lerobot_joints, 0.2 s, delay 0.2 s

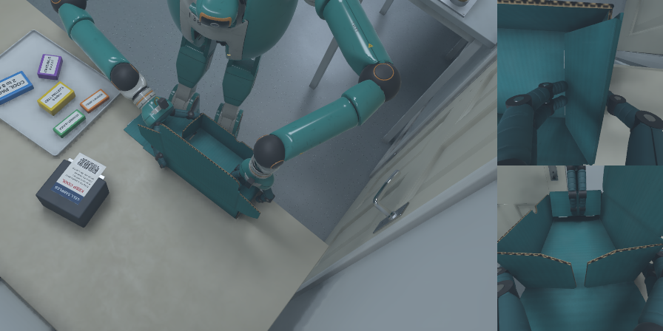R joints 44 38 -51 105 71 -26 65, 455 67 882, 30 89 -34, 95 -31 3, 126, tips 0 -92 134, 12 92 135, -12 89 137. L joints 85 64 -81 88 94 -76 -65, 517 268 888, -1 -4 -100, 28 96 -4, 44, tips 0 37 145, 12 -25 146, -12 -25 146. Torso joints 474. Base. Camera 992 248 1963, -45 0 -89, -34 93 17
{"right_j1.pos": 44.0, "right_j2.pos": 37.9, "right_j3.pos": -50.6, "right_j4.pos": 105.0, "right_j5.pos": 70.9, "right_j6.pos": -26.0, "right_j7.pos": 65.2, "right_grip.pos": 100, "right_thumb_x.pos": 0.0, "right_thumb_y.pos": -92.4, "right_thumb_z.pos": 134.4, "right_index_x.pos": 11.5, "right_index_y.pos": 91.6, "right_index_z.pos": 135.3, "right_middle_x.pos": -11.5, "right_middle_y.pos": 88.7, "right_middle_z.pos": 137.4, "left_j1.pos": 85.5, "left_j2.pos": 64.4, "left_j3.pos": -80.7, "left_j4.pos": 88.3, "left_j5.pos": 94.5, "left_j6.pos": -75.5, "left_j7.pos": -64.7, "left_grip.pos": 35, "left_thumb_x.pos": 0.0, "left_thumb_y.pos": 36.6, "left_thumb_z.pos": 145.1, "left_index_x.pos": 11.5, "left_index_y.pos": -24.8, "left_index_z.pos": 146.1, "left_middle_x.pos": -11.5, "left_middle_y.pos": -25.0, "left_middle_z.pos": 145.9, "t1.pos": 473.8, "forward.pos": 0.0, "left.pos": 0.0, "turn_left.pos": 0.0}

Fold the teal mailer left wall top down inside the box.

{"right_j1.pos": 44.0, "right_j2.pos": 37.9, "right_j3.pos": -50.6, "right_j4.pos": 105.0, "right_j5.pos": 70.8, "right_j6.pos": -26.0, "right_j7.pos": 65.2, "right_grip.pos": 100, "right_thumb_x.pos": 0.0, "right_thumb_y.pos": -90.4, "right_thumb_z.pos": 135.7, "right_index_x.pos": 11.5, "right_index_y.pos": 88.5, "right_index_z.pos": 137.2, "right_middle_x.pos": -11.5, "right_middle_y.pos": 88.0, "right_middle_z.pos": 137.2, "left_j1.pos": 86.5, "left_j2.pos": 62.9, "left_j3.pos": -83.1, "left_j4.pos": 90.3, "left_j5.pos": 88.4, "left_j6.pos": -76.5, "left_j7.pos": -59.6, "left_grip.pos": 26, "left_thumb_x.pos": 0.0, "left_thumb_y.pos": 30.0, "left_thumb_z.pos": 145.1, "left_index_x.pos": 11.5, "left_index_y.pos": -19.1, "left_index_z.pos": 145.8, "left_middle_x.pos": -11.5, "left_middle_y.pos": -19.2, "left_middle_z.pos": 145.6, "t1.pos": 473.8, "forward.pos": 0.0, "left.pos": 0.0, "turn_left.pos": 0.0}
